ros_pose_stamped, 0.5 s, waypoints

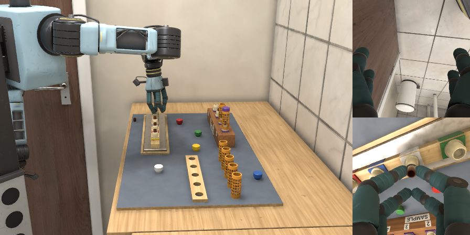R 486 -156 986, 2 -13 -99, 91 42 -3, 7, tips 19 -11 130, 19 12 130, -19 7 128, -19 -7 128. L 73 338 585, -11 29 -95, -68 -72 -14, 112, tips 19 66 131, 19 -66 131, -19 -66 131, -19 66 131. Base. Camera -516 -1171 1463, 69 64 -34, 68 -74 0
right_pose: {position: {x: 0.4862, y: -0.1560, z: 0.9861}, orientation: {x: 0.536, y: 0.841, z: -0.050, w: 0.046}}
right_gripper: {position: 0.0075}
right_thumb: {thumb_x: 0.0186, thumb_y: -0.0113, thumb_z: 0.1305}
right_index: {index_x: 0.0186, index_y: 0.0123, index_z: 0.1299}
right_middle: {middle_x: -0.0186, middle_y: 0.0074, middle_z: 0.1283}
right_ring: {ring_x: -0.0186, ring_y: -0.0071, ring_z: 0.1283}
left_pose: {position: {x: 0.0728, y: 0.3379, z: 0.5851}, orientation: {x: -0.922, y: 0.354, z: 0.107, w: 0.117}}
left_gripper: {position: 0.1117}
left_thumb: {thumb_x: 0.0186, thumb_y: 0.0661, thumb_z: 0.1310}
left_index: {index_x: 0.0186, index_y: -0.0661, index_z: 0.1310}
left_middle: {middle_x: -0.0186, middle_y: -0.0661, middle_z: 0.1310}
left_ring: {ring_x: -0.0186, ring_y: 0.0661, ring_z: 0.1310}
base: {forward: 0.0000, left: 0.0000, turn_left: 0.000}

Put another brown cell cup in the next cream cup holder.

right_pose: {position: {x: 0.4859, y: -0.1557, z: 0.9826}, orientation: {x: 0.536, y: 0.841, z: -0.049, w: 0.046}}
right_gripper: {position: 0.0000}
right_thumb: {thumb_x: 0.0186, thumb_y: -0.0078, thumb_z: 0.1283}
right_index: {index_x: 0.0186, index_y: 0.0066, index_z: 0.1277}
right_middle: {middle_x: -0.0186, middle_y: 0.0065, middle_z: 0.1275}
right_ring: {ring_x: -0.0186, ring_y: -0.0058, ring_z: 0.1278}
left_pose: {position: {x: 0.0727, y: 0.3378, z: 0.5851}, orientation: {x: -0.922, y: 0.354, z: 0.107, w: 0.117}}
